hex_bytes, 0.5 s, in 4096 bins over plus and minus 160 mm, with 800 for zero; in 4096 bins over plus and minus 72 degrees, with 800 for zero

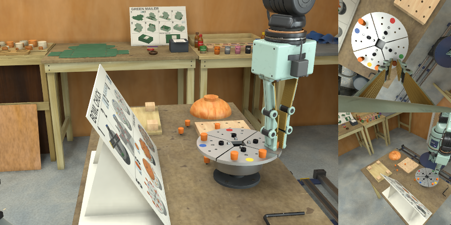R 256 388 891, 0 100 0, 88 0 48, 16. Base. Camera 507, 0 34 94, 100 1 0

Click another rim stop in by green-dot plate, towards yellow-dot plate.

8017FF795800800800FFF800800800
